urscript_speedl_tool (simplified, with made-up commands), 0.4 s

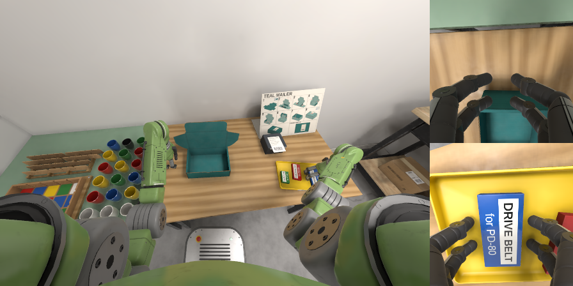R 576 785 320, 0 100 0, -99 0 10, 72, tips 19 -44 147, 18 44 147, -18 44 147, -18 -44 146. L -228 678 360, 0 100 0, -5 0 100, 24, tips 19 20 147, 18 -20 146, -18 -20 147, -18 21 147. Base. Head 0 54. Camera 804, 0 81 58, 100 0 0

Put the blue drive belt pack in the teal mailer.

right: speedl(in_tool([0.000, 0.000, 0.000, 0.00, 0.00, 0.00]), a=5)
right: rq_move(136)
right: set_thumb([0.000, 0.021, 0.000])
right: set_index([0.000, -0.019, 0.000])
right: set_middle([0.000, -0.017, -0.001])
right: set_ring([0.000, 0.021, 0.000])
left: speedl(in_tool([0.000, 0.000, 0.000, 0.00, 0.00, 0.00]), a=5)
left: rq_move(205)
left: set_thumb([0.000, 0.000, 0.000])
left: set_index([0.000, 0.000, 0.000])
left: set_middle([0.000, 0.000, 0.000])
left: set_ring([0.000, 0.000, 0.000])
set_base([0.000, 0.000, 0.000])
set_head([0.00, 0.00])
